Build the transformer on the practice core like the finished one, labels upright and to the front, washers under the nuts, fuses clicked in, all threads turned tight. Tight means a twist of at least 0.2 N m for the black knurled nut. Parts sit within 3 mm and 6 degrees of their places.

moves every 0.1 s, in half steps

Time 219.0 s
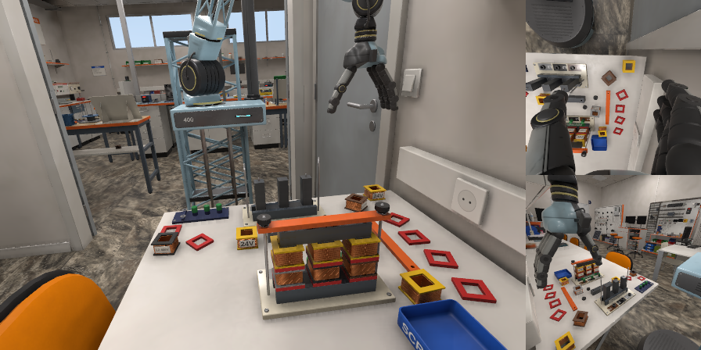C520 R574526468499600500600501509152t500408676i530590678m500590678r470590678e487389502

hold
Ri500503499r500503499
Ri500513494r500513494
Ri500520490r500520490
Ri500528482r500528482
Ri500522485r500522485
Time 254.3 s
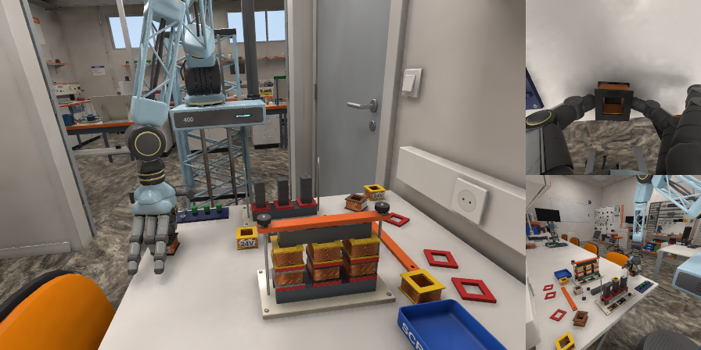C520 R428602407500600500499500400051t500461666i530620661m500535667r470620661e460426438

R499494503t500510496i500492506m500484493r500492506
R499482503i500492506m500485492r500492506e514488513
R514464500500486500500t500511494i500492505r500492506e524474525
R543444495500460500500i500492505m500486494r500492505e537458543
R567434495500436500500i500492505e542450554
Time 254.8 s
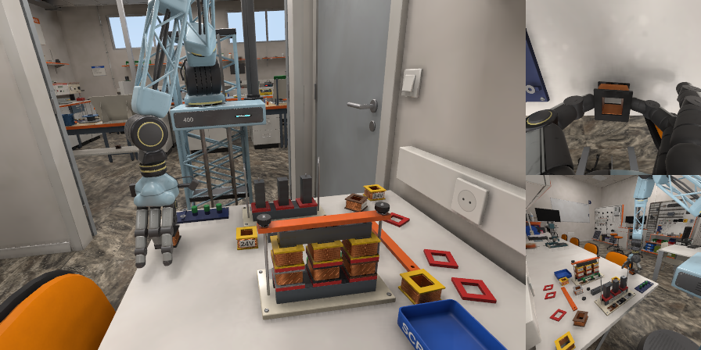C520 R432595407500600500512500401050t500461666i530608669m500535665r470609670e464420443

R582436499500422500500i500492505r500498501e541448559
R586440504500414500500i500492505r500496502e533450558
R584446510500412500500i500494503r500495503e526456555
R582452514500412500500e518460551
R578456514500412500500e511464548
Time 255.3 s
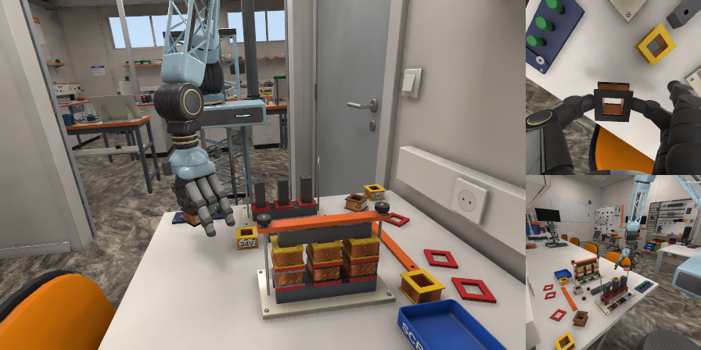C520 R454580409500600500578500438050t500461665i530598675m500535665r470601674e472408458

R575460517500412500500t500510497i500497501r500498501e505466545
R574462522500412500500e502470542
R573464528500412500500e500470542
R572468530502412499500e499474537
R572470533502412499500
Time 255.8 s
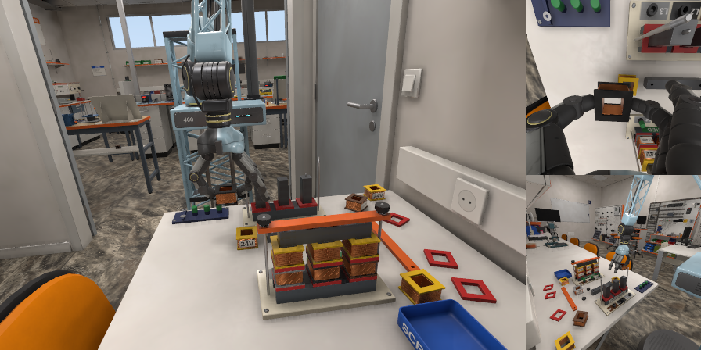C520 R474571415500600500599500515051t500461665i530595676m500535665r470599675e473399469

R571472536500412500500
R573474542500412500500
R573476547500412500500
R572482552502412499500
R573484559502412499500e504486527
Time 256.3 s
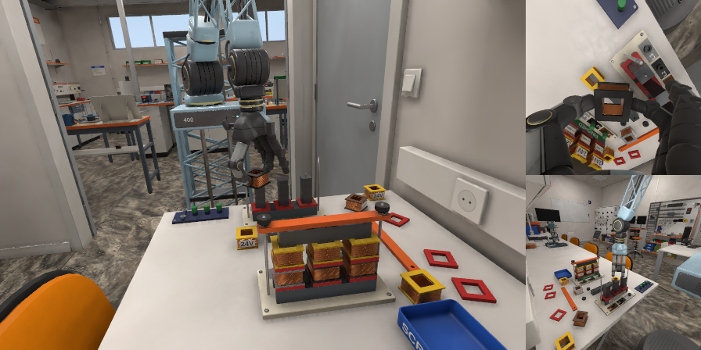C520 R493565426500600500555500583051t500461665i530595676m500535665r470599675e472394478

R571490568500416500500
R570496573499420498500
R557504568501434497500
R538510549502454499500
R522512531502474499500
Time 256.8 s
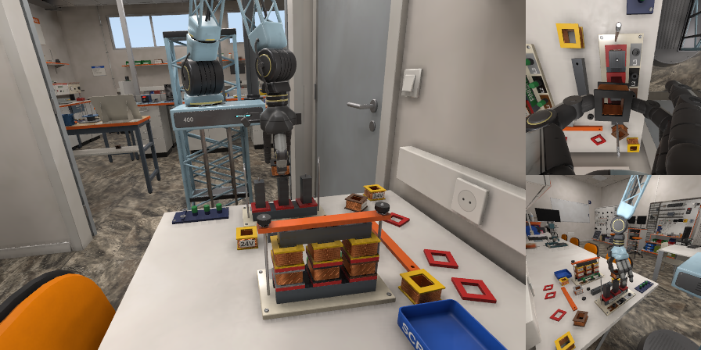C520 R509565443500600500493500600051t500461665i530595676m500535665r470599675e475392483

R509506513
hold
R500496500500500500500
hold
R500498500
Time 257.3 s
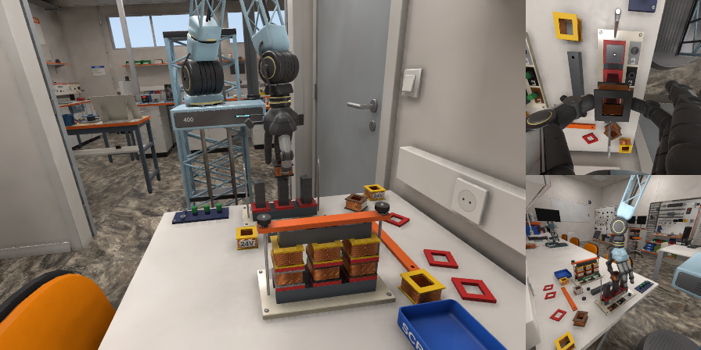C520 R510566445500600500488500599051t500461665i530595676m500535665r470599675e476393483

R499502498
R498510497502502499500
R496514498
R496514498
R497514499
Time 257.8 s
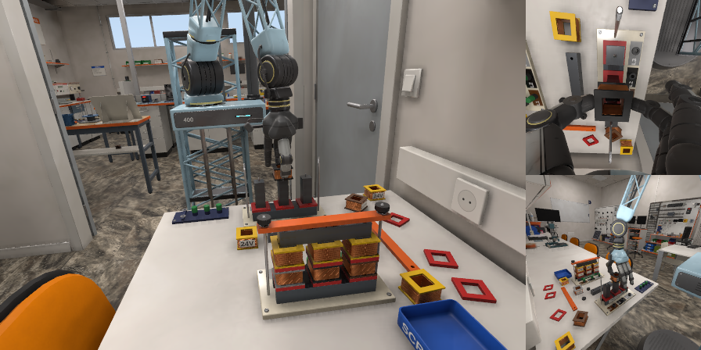C520 R510568444500600501489499599051t500461665i530595676m500535665r470599675e476394480

R500516500
R500522500
R500528500
R500538500
R500550500
